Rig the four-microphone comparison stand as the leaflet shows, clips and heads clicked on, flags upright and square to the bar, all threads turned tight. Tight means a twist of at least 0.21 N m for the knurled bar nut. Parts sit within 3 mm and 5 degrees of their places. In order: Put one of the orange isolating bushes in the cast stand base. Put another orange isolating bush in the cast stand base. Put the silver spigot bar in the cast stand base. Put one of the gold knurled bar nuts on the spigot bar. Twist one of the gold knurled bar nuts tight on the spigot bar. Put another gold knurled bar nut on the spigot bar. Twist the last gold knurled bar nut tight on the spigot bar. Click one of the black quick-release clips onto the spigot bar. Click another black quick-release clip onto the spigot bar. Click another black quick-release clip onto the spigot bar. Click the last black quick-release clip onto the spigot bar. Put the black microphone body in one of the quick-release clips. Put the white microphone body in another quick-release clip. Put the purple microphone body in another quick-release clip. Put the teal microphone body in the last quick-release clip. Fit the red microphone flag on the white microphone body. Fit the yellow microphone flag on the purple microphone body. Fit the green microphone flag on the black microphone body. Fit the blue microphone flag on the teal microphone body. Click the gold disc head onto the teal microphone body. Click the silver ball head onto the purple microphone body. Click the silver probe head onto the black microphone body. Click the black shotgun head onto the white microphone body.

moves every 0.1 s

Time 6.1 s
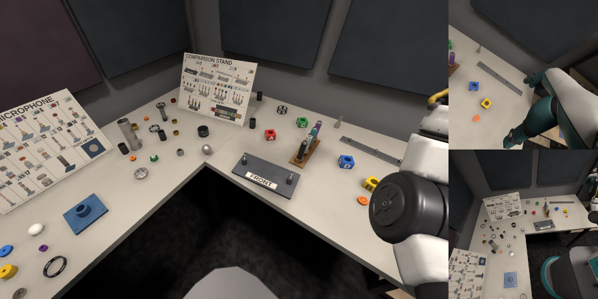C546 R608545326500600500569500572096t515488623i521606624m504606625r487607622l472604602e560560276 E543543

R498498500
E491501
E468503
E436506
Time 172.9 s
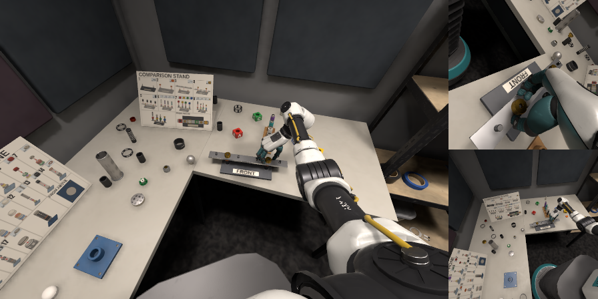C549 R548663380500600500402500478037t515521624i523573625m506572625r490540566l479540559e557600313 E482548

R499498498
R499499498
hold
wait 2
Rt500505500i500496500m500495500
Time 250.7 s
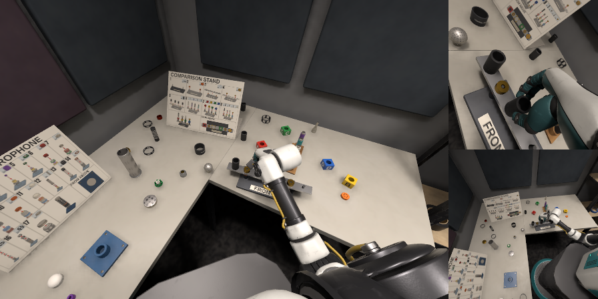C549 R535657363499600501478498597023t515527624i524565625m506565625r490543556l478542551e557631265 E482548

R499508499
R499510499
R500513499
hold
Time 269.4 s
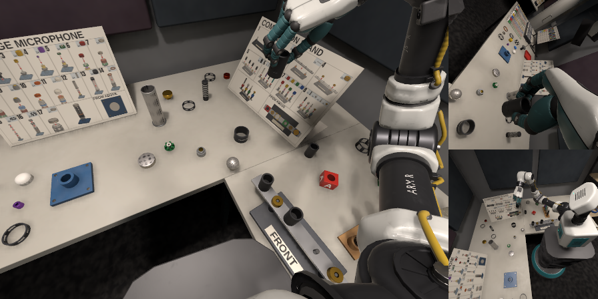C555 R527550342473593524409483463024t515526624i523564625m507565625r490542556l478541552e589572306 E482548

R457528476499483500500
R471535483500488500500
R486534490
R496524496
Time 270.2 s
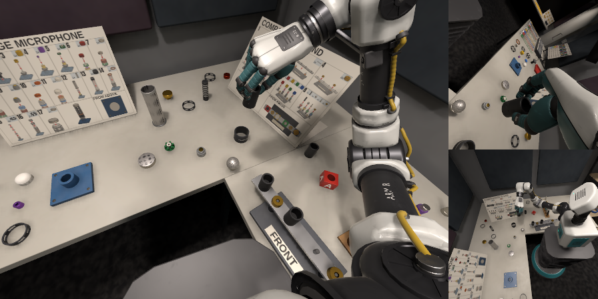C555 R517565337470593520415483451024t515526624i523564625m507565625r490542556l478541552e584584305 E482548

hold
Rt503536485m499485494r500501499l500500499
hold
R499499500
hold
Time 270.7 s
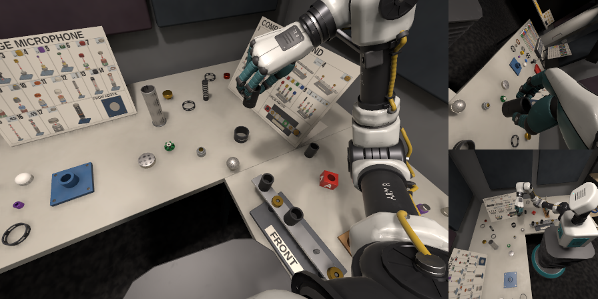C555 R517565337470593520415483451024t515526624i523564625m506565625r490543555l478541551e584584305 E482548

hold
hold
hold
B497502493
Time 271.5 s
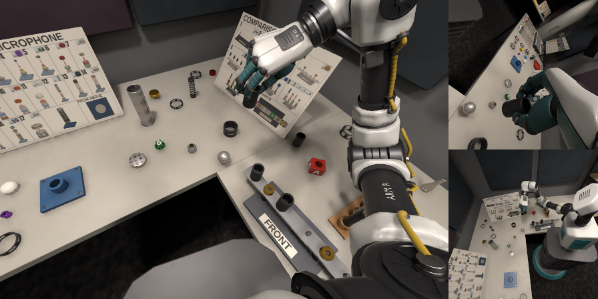C555 R517565336470593520415483451024t515526624i523564625m506565625r490543555l478541551e582584307 E482548

R499498498 B473524435
B470527427
B469528422
B468529420
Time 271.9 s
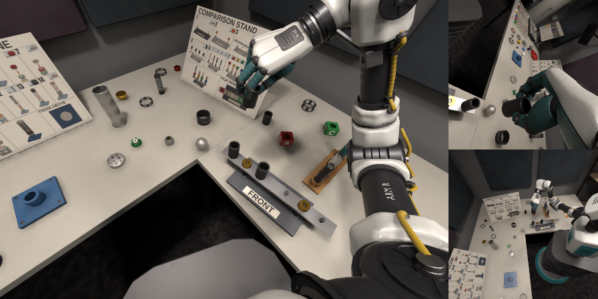C555 R517565337470593520415483451024t515526624i523564625m506565625r490543555l478541551e582584309 E482548

B468529421
B469529421
B471526426
B474523434
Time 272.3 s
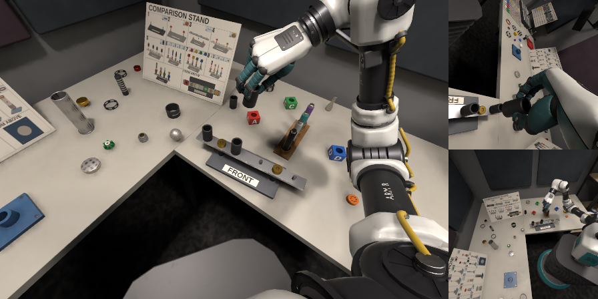C555 R517565337470593520415483451024t515526624i523564625m506565625r490543555l478541551e582584309 E482548

B477520445
B482516456
B487511468
B493506482
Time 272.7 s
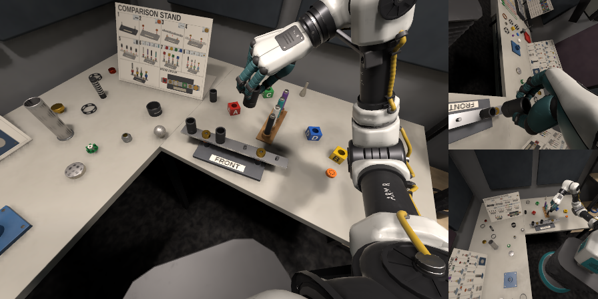C554 R518565337470593520415483451024t515526624i523564625m506565625r490543555l478541551e584584307 E482548

hold
hold
hold
hold
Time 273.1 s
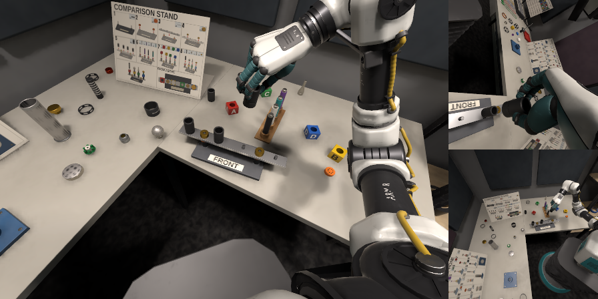C555 R517565337470593520414483451024t515526624i523564625m506565625r490543555l478541551e584584304 E482548

hold
hold
Rt505536485
hold
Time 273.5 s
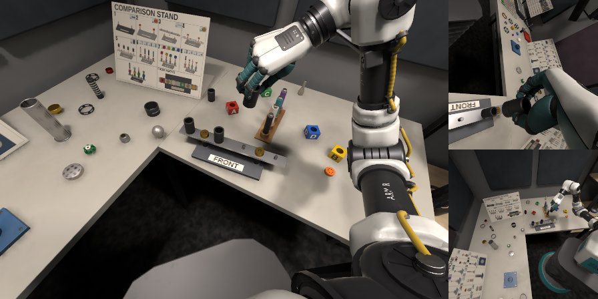C555 R517565337470593520415483451024t515526624i523564625m506565625r490543555l478541551e584584305 E482548

hold
hold
hold
R499508498
R500520498
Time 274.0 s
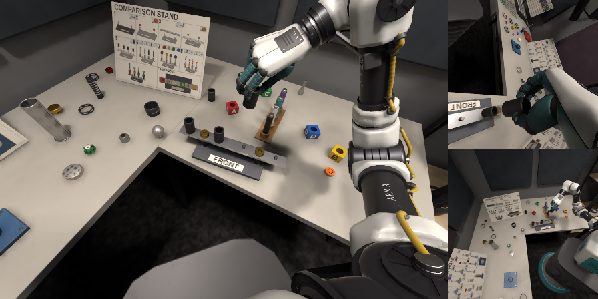C555 R517567337470593520414483451024t515526624i523564625m506565625r490543555l478541551e584585305 E482548

R501535498
R501543499
R501548498
R500550498501501500500
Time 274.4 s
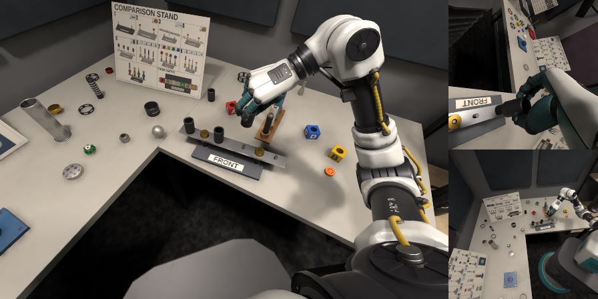C555 R518584337470593520414483451024t515526624i523564625m506565625r490543555l478541551e590591296 E482548

R500548498
R500546498
R500536499
R500525499
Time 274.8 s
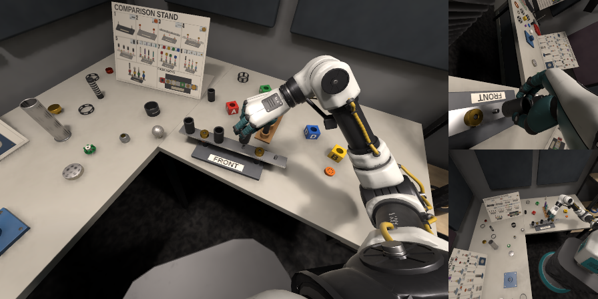C555 R518601337470593521414483452024t515526624i523564625m506565625r490543555l478541551e593597287 E482548

R500512499
hold
hold
hold
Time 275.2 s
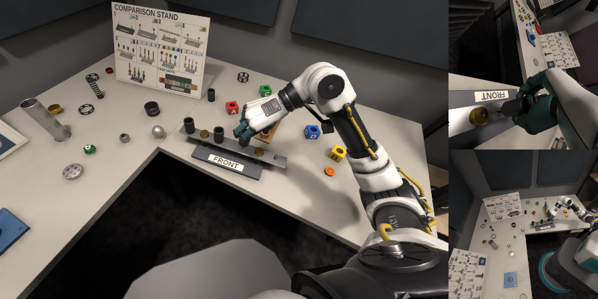C555 R519603337470593521414483452024t515526624i523564625m506565625r490543555l478541551e594598285 E482548

R497500498498500496500
R496502498497500493500
R495503499497500494500
R498503499
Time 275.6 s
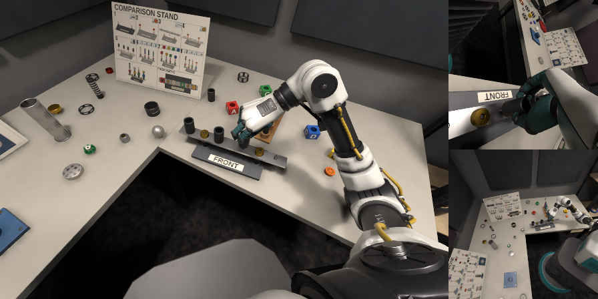C555 R518605336476595518413487452024t515526624i523564625m506565625r490543555l478541551e587603287 E482548

R500503499
R500504498
R499506499
R498507499
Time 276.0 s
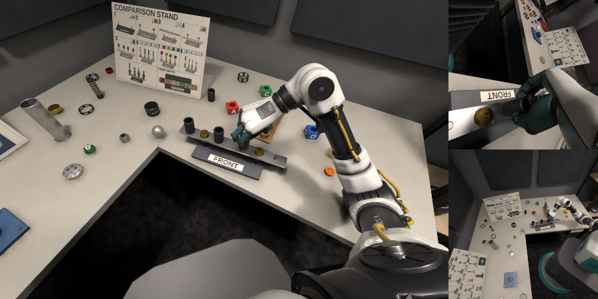C555 R518607336476595518413487452024t515526624i523564625m506565625r490543555l478541551e587604287 E482548

R499507499
R499507499
R499507499
R499507499
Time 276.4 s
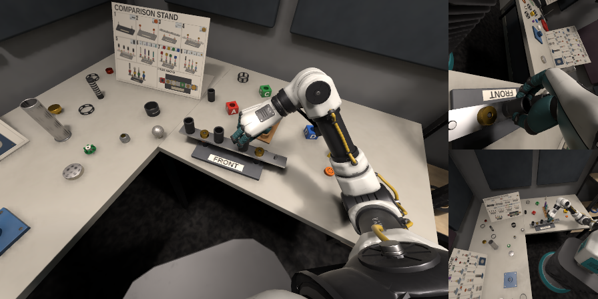C555 R518609337476595518413487452024t515526624i523564625m506565625r490543555l478541551e586605286 E482548

R499510499
R499512499499500499500
Rt505536485m500484493
hold
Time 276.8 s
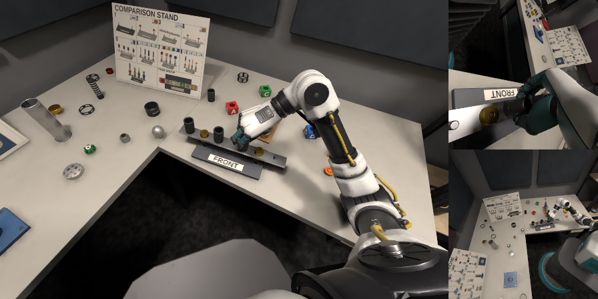C554 R518610337476595519413488452023t513526624i523564625m506565624r490543555l478541551e586606286 E482548

hold
R499506500
R499503500
R499501500
R499499499
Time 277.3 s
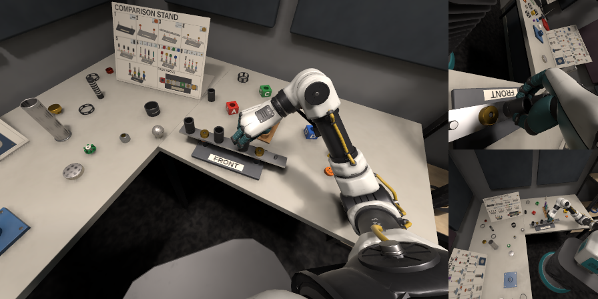C555 R518610337477596518413488452024t514526624i523564625m507565625r490543555l478541551e586606285 E482548

R499496499
R499494499500500500500
hold
hold
hold
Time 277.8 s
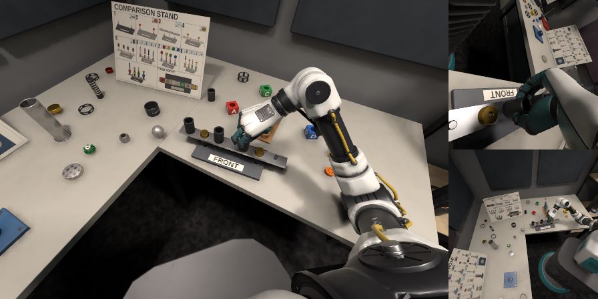C555 R518609336477596518413488452024t515526624i524564625m507565625r490543555l478541551e586605285 E482548

Rt502519494i499490497m499491496
Rt501500500i500499500m500499500
Rt500498500i500502500m500502500
Rt500496500i499504500m500504500
R499497499t500492500i500511500m500511500r500499502l500499501
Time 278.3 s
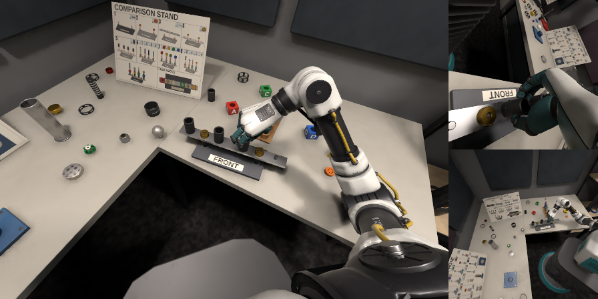C555 R518609336477596518413488452031t515522624i524567625m507568625r490543555l478541551e586605286 E482548

Rt500488500i500514500m500514500r500498506l501498505
Rt500492500i500510500m500509500r500499505l501499504
Rt500497500r500499503l501498504
Rr500499505l501499504
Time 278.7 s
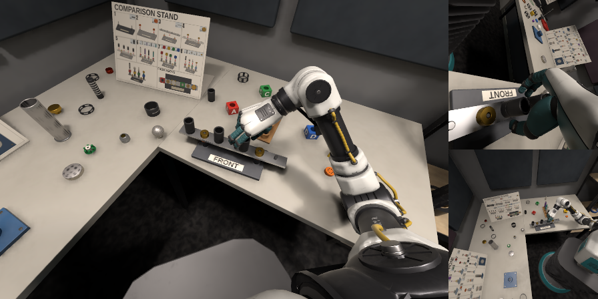C555 R518609336477596518413487452051t515513624i524579625m507579625r490541561l478539555e586605286 E482548

Rt500501500r500499505
Rl500501503
Rl500500501
Rr500500501l500500501
hold
R499493499
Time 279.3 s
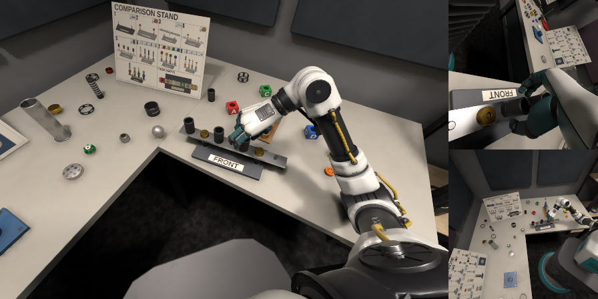C555 R518609336477596518413487452050t515514624i524579625m507579625r490540566l479539559e586605286 E482548

R500483499
R498475502500503500500
R494474507500508501500
R489478513501513502500
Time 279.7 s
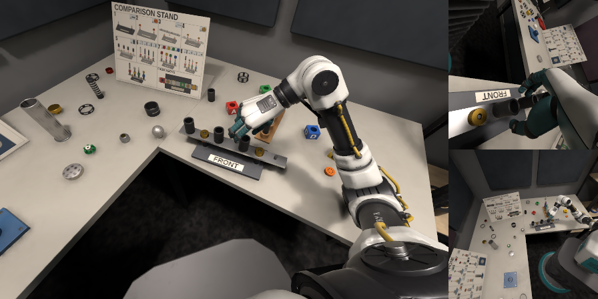C555 R517602338477596519411487456050t515514624i524579625m507579625r490540566l479539559e586602289 E482548

R485484518502517503500
R483489521503520503500
R483492522503521502500
R484494522503521501500
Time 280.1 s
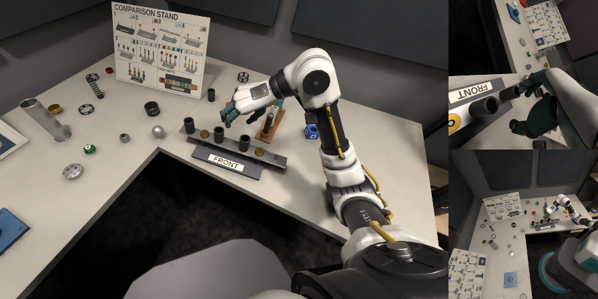C555 R512597346479594526404485478050t515514624i524579625m507579625r490540566l479539559e577607292 E482548

R484495522502521501500
R485496523502521501500
R486497524501521500500
R486499524500521499500
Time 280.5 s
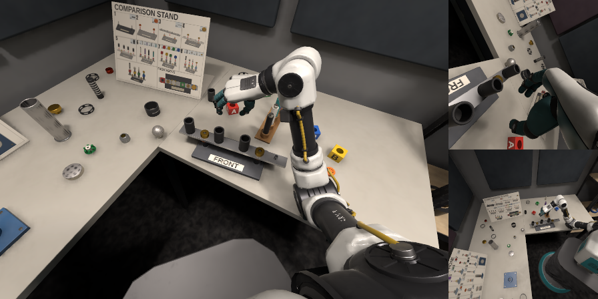C555 R507596355486593533402483505050t515514624i524579625m507579625r490540566l479539559e558614294 E482548

R486500524499521499500
R487501525499521499500
R489502526498521499500
R489504526497521499500
